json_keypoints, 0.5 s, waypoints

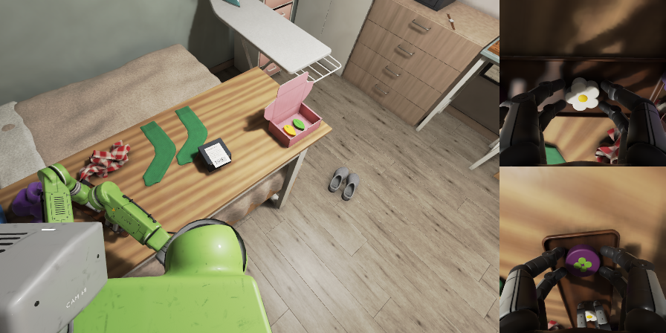R 467 101 22, 7 8 -99, -64 76 1, 53, tips 18 -34 146, 18 34 146, -18 34 146, -18 -34 146. L 580 215 23, 6 -9 -99, 73 69 -1, 53, tips 19 34 147, 18 -34 147, -18 -35 146, -18 34 146. Base. Camera -27 -212 1057, 49 -20 -85, -30 -95 5
{"right": {"points": [458.4, 92.1, 141.5, 490.0, 73.6, 21.7, 443.3, 129.0, 22.7], "thumb": [18.2, -34.3, 146.0], "index": [18.4, 34.3, 146.4], "middle": [-18.4, 34.2, 146.4], "ring": [-18.4, -34.3, 146.4]}, "left": {"points": [572.5, 225.1, 141.8, 606.5, 239.8, 22.0, 553.7, 189.7, 23.0], "thumb": [18.5, 34.5, 146.6], "index": [18.4, -34.4, 146.7], "middle": [-18.4, -34.6, 146.4], "ring": [-18.4, 34.3, 146.5]}, "base": [0.0, 0.0, 0.000]}

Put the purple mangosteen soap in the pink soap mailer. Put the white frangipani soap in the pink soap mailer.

{"right": {"points": [458.2, 91.9, 141.7, 480.9, 84.4, 22.0, 452.5, 118.0, 22.6], "thumb": [18.2, -26.9, 146.2], "index": [18.4, 24.2, 145.6], "middle": [-18.4, 23.6, 145.6], "ring": [-18.4, -23.5, 145.6]}, "left": {"points": [572.4, 225.2, 142.1, 595.9, 229.8, 22.5, 564.5, 199.9, 23.1], "thumb": [18.5, 23.3, 144.7], "index": [18.4, -21.0, 144.8], "middle": [-18.4, -22.4, 144.6], "ring": [-18.4, 22.1, 144.6]}, "base": [-0.1, 0.2, 0.000]}
